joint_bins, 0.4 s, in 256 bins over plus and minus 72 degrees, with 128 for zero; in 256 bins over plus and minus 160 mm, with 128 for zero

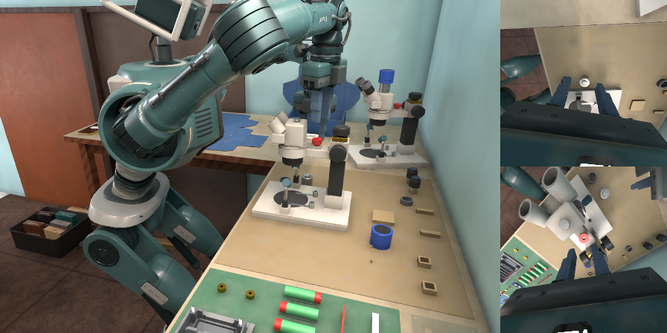R joints 130 26 -103 96 126 -91 105, 407 -73 251, -1 1 -100, 62 78 1, 29. L joints 111 34 -98 109 108 -88 -45, 405 107 139, 0 0 -100, 88 -47 -1, 46. Torso joints 264. Base. Camera 325 -852 472, -9 91 -41, 100 10 -1

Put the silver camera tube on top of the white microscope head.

123 145 127 125 119 119 86 130 121 116 121 129 120 140 139 106 128 128 128 128
